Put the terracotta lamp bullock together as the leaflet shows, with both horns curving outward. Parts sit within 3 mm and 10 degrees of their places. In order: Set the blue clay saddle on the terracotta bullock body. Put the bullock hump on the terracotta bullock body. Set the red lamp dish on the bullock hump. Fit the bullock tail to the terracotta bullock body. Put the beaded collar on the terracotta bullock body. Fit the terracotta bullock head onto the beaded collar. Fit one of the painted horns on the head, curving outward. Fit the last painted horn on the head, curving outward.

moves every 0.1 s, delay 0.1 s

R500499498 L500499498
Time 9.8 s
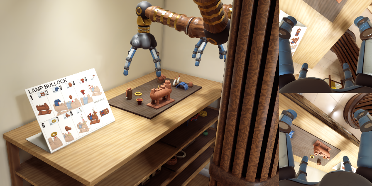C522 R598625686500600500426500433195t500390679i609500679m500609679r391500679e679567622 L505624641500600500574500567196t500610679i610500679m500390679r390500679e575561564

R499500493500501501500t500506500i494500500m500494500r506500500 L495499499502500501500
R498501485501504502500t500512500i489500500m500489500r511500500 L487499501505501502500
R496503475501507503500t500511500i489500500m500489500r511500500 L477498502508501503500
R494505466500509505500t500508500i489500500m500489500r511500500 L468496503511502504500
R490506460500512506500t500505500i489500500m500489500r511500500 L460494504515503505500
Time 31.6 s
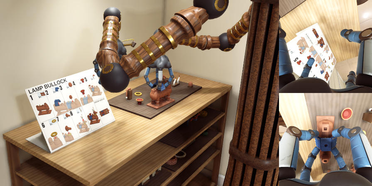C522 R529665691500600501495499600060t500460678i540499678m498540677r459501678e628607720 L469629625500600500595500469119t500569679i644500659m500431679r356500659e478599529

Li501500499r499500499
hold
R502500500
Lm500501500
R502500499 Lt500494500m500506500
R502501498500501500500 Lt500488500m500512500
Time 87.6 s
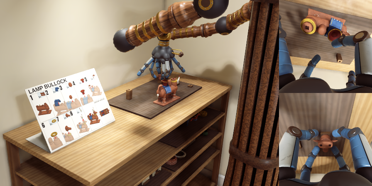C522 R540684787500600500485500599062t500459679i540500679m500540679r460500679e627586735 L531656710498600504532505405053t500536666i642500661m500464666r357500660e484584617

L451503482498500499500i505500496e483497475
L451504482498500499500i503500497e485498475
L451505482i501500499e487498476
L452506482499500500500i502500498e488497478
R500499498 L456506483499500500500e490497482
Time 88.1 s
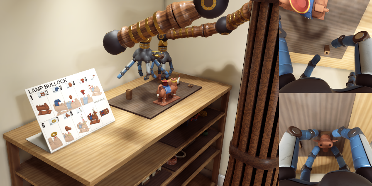C522 R540684787500600500485500599062t500459679i540500679m500540679r460500679e628586735 L505658701499600502531502405053t500536666i643500660m500464666r354500658e474583602

L462505485499499500500e493498486
L469505488499499500500e495498490
L475504491499500500500
L482503493
L488502495
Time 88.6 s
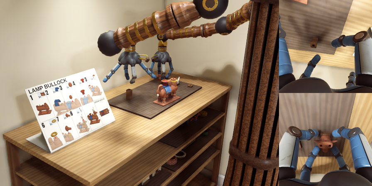C522 R539684786500600500485500599062t500459679i540500679m500540679r460500679e627586735 L486661695500600500532500405053t500536666i644500659m500464666r354500658e470582592

L494501496
L498499498
hold
hold
R501501499t500504500i496500500m500496500r504500500 L501499499
R501503499t500509500i491500500m500490500r509500500
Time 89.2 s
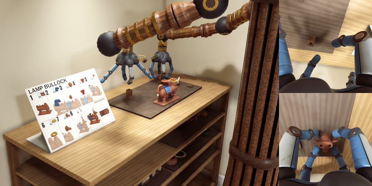C522 R539684786500600500485500599062t500459679i540500679m500540679r460500679e627586735 L484662694500600500532500405053t500536666i644500659m500464666r354500658e469582591

Rt500513500i487500500m500487500r513500500
Rt500502499i497500499m500497499r503500499
Rt500505498i492500497m500492497r508500497
Rt500507497i490500495m500489495r511500495
Rt500509497i488500495m500488495r513500495
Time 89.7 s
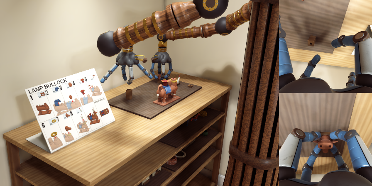C522 R539685787500600500485500599042t500469678i530500678m500530679r469500679e627586735 L484662694500600500532500405053t500536666i644500659m500464666r354500658e469582591

Rt500505498
hold
hold
Rm498490495
R501498498m498490496r510502496
R501493498
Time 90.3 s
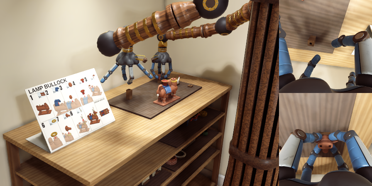C522 R540685787500600500485500599034t500473677i526500677m501527678r472498678e627586735 L484662694500600500532500405053t500536666i644500659m500464666r354500658e469582591

R501486499m498491496
R500477498r510503495
R501472496
R503471487
R506473476e515495506
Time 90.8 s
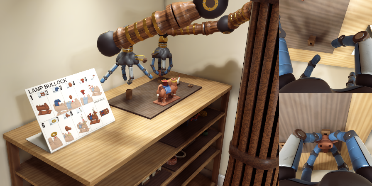C522 R540675786500600501486499599034t500473677i526500677m501527678r472499678e631584737 L484662694500600500532500405053t500536666i644500659m500464666r354500658e469582591

R508476465e519498505
R509476459499501500500e520502502
R509477454e518505500
R509478453499501499500e515505499
R509480451499502499500e512506498
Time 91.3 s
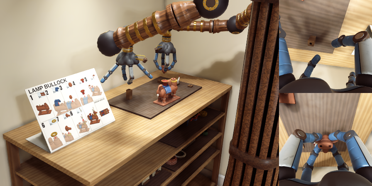C522 R544662765499600501486499599034t500473677i526500677m501527678r472499678e645585739 L484662694500600500532500405053t500536666i644500659m500464666r354500658e469582591

R509481451499502499500m497491495e510505498
R510482451499502499500e508506497
R510483450m497491496r510504496e506507496
R510485450499501499500i492499496e503507496
R509487452499502499500e501507496
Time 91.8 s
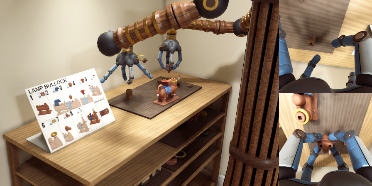C522 R549653739499600501490499599034t500473677i526500677m501528678r472499678e653588737 L484662694500600500532500405053t500536666i644500659m500464666r354500658e469582591

R508490457i492499497e499508496
R508493462e498508496
R506500469e497508495
R505505476e497507495
R502509486r510504495e498506496
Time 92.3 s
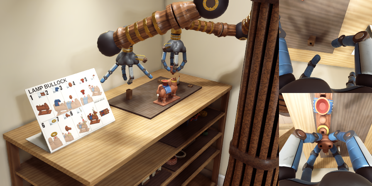C522 R553650719500600501491499600035t500473677i526500677m501528678r472499678e655593735 L484662694500600500532500405053t500536666i644500659m500464666r354500658e469582591

R501510494i492500496e498505497
R501506499e498502499
hold
hold
hold
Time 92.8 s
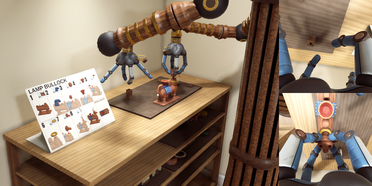C522 R553653717500600500491500600035t500473677i526500677m501528678r472499678e655595733 L484662694500600500532500405053t500536666i644500659m500464666r354500658e469582591

R500501498499501500500
R500503499
R500504499499501500500m496490496
R501505499
R501505499
R501505499i493499497
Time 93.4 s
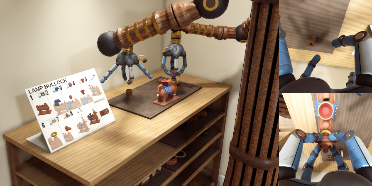C522 R553655717500600499493501600034t500474677i525501677m501528678r472499678e655596733 L484662694500600500532500405053t500536666i644500659m500464666r354500658e469582591

R500507499t500503499
R500508498i494499498
R500507498i495500498
R500505497
hold
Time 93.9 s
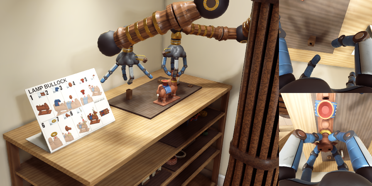C522 R553656718500600499493501600034t500474677i524500676m500528678r470500678e656597732 L484662694500600500532500405053t500536666i644500659m500464666r354500658e469582591

Rt500502499
R500501497
R500498498i497500499
R500495498501500500500
R500494498504500497500m496489495r513504494e487491506
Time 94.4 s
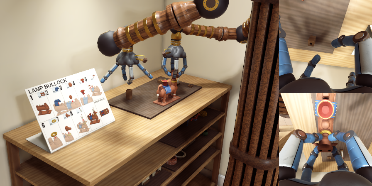C522 R553657717500600499493501600034t500474677i524500676m501528678r470500678e656597732 L484662694500600500532500405053t500536666i644500659m500464666r354500658e469582591

R499495497507501493500t500502499i496501499e476479513
R498497496510501490500e465469517
R497498495513500489500e457465515
R497499495514500488500r512503495e454465512
R497499496512501489500e452469506
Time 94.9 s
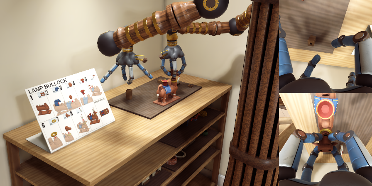C522 R553655717514598514493487599034t500474677i525500677m501528678r471500678e642585738 L484662694500600500532500405053t500536666i644500659m500464666r354500658e469582591

R498499497507500493500e471481503
R500499498503500498500t500502499m495489494
R502499499i496502498
Rm495489495
Rt500502499
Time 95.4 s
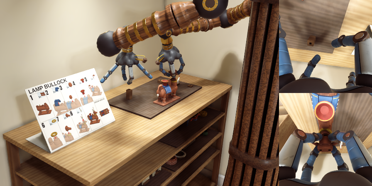C522 R552655716524594526492476597034t500474677i525500677m501527678r471499678e630577740 L484662694500600500532500405053t500536666i644500659m500464666r354500658e469582591

Rm495490495
R501499500498500501500i497501498m495489495
R502500502496500503500r512504494e509495504
R503501502496501504500e508490506
R503502501e502489505
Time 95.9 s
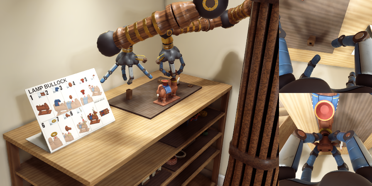C522 R552656717521595522492479598034t500474677i525500677m501527678r471499678e633575742 L484662694500600500532500405053t500536666i644500659m500464666r354500658e469582591

R501503500499500500500m495490495r512505495e497493502
R500503499
R500503499
Ri497501499
hold
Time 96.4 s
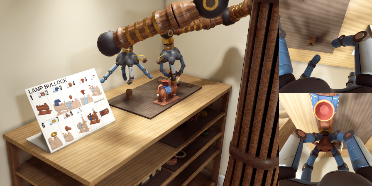C522 R552658717521596520493481598034t500474677i525500677m501527678r471499678e633573742 L484662694500600500532500405053t500536666i644500659m500464666r354500658e469582591

R501499499
Rt500501499
R501500499
R501503499m494490495
R501504499
R501503499r512505494
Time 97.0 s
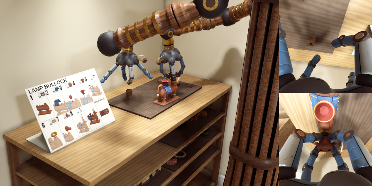C522 R552659717521596520493481598034t500473677i525500677m501527678r471499678e633574742 L484662694500600500532500405053t500536666i644500659m500464666r354500658e469582591

R500502499
hold
R501500499
hold
Rm495490496
Rt500501500i499501500m497495498r506503498
Rt500499500i500500501m500500501r501500500
R501499499i501500500m500501500r499500500
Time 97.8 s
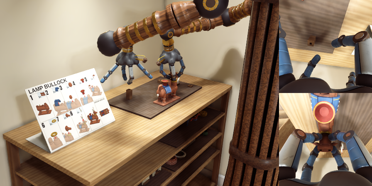C522 R552660717521596520493481598035t500473677i525500677m501528678r471499678e633574742 L484662694500600500532500405053t500536666i644500659m500464666r354500658e469582591

Rt500498500i502500500m500502500r498500500
Rt500498500i502500499m499502499
Rt500497500i503500500m499503500r497501500
R501496499t500491501i511500501m499509500r491501500
R501490499t500491502i511500502m499509501
